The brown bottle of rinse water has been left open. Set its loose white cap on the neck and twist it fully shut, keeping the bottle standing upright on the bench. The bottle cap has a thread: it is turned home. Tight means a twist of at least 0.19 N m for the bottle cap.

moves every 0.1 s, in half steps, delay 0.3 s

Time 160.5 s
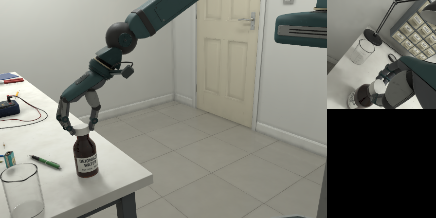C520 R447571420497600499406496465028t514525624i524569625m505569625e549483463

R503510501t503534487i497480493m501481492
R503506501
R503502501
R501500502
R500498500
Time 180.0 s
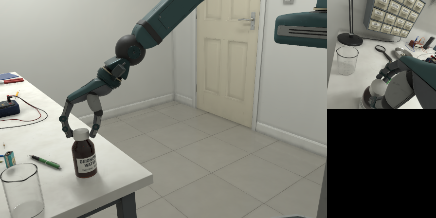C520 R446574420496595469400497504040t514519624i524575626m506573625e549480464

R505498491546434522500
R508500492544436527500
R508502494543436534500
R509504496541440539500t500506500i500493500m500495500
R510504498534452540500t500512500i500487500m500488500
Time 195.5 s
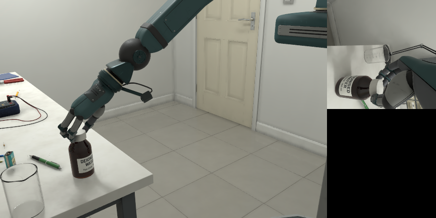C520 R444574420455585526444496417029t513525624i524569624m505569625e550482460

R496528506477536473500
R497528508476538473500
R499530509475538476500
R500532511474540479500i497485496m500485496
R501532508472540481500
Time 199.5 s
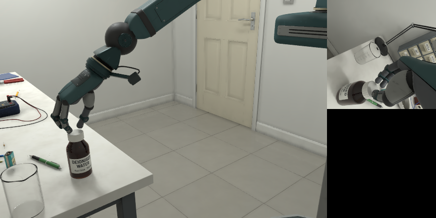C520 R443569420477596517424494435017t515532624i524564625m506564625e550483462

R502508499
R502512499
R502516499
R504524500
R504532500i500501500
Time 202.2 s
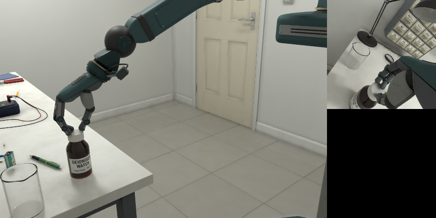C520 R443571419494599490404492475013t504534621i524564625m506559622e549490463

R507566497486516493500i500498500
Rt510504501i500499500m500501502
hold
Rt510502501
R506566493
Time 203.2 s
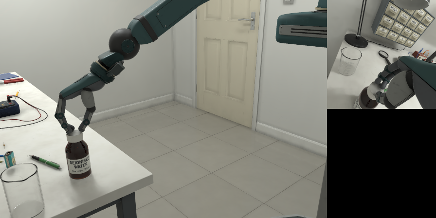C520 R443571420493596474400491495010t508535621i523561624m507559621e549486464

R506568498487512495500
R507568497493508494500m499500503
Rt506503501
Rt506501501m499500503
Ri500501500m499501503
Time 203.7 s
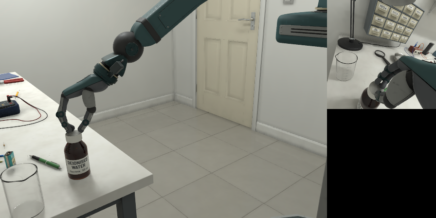C520 R443571420490593465401491506009t510536621i523560624m507559621e548483464

R505566496t506499501i500502500
R504558494508494492500
R501548493515488494500t506499502
R499536494517484495500t506501501i500499500
R499524494518482497500t506503501m500501503
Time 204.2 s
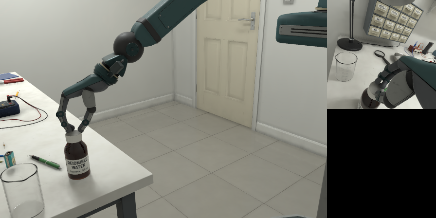C520 R443571419490593466401492506010t510536621i523562624m507559621e548483464

R500514496514486498500t505501501i500499500m500503503
R498504496511490500500t504495502i500504501m500507504
R498494496504494500500t503492502i500506501m500510504
R499486498t501489502i500507501m500513504
R499478498t500480500i500517500m500521501
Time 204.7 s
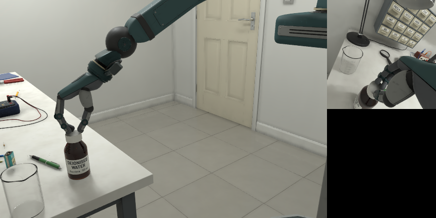C520 R443570419496598479401494490009t513535623i523561624m506557622e549485464

R502472499t500481500i500518500m500519500
R510460502502498499500
R518450507504496500500m500505500
R536446513507490501500
R552448519512488502500
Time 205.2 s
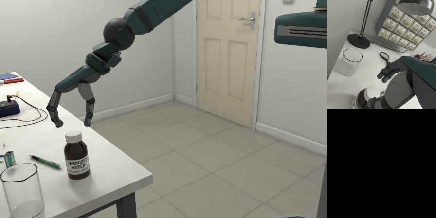C520 R443565419496598480401494489054t515513624i523582625m506582625e549481464

R556456520512486502500
R548466516509488501500
R536474513506492499500
R525482509506494499500
R515492505
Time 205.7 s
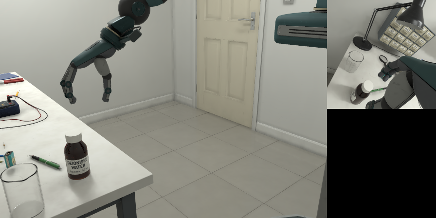C520 R454552424496599488403493478061t515509624i523585625m506585625e554457465

R505498502502498499500
R500500500
hold
hold
hold
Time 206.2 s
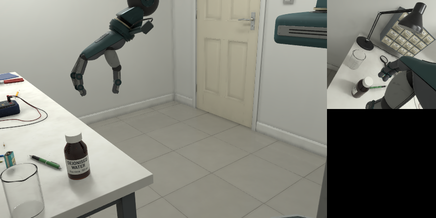C520 R459548425496600491404494474061t515509624i523585625m506585625e557449466

hold
hold
hold
hold
hold
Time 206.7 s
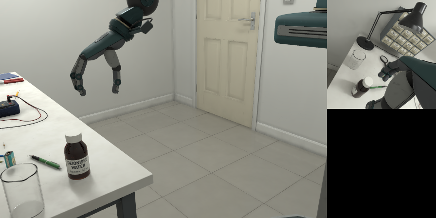C520 R459548425496600491404494474061t515509624i523585625m506585625e557449466

hold
hold
hold
hold
hold
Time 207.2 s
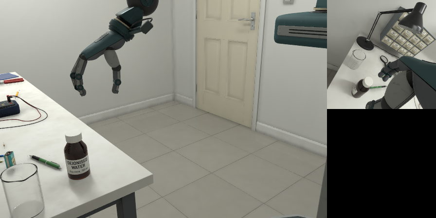C520 R459548425496600491404494474061t515509624i523585625m506585625e557449466

done
